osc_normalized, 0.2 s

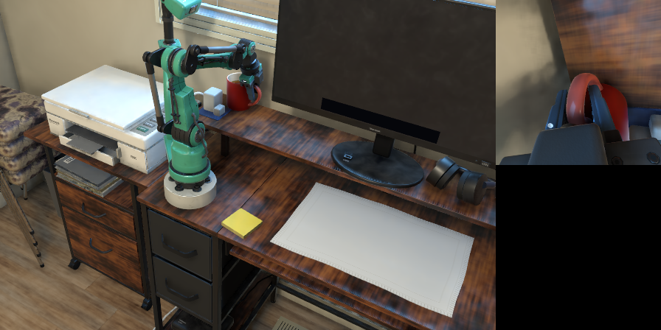R 236 222 176, 24 24 -94, -66 -67 -34, 21. Camera -144 -1043 860, 23 78 -59, 97 -25 4

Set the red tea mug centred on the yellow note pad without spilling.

[0.001, -0.001, 0.050, 0.000, 0.000, 0.000, 0.99]
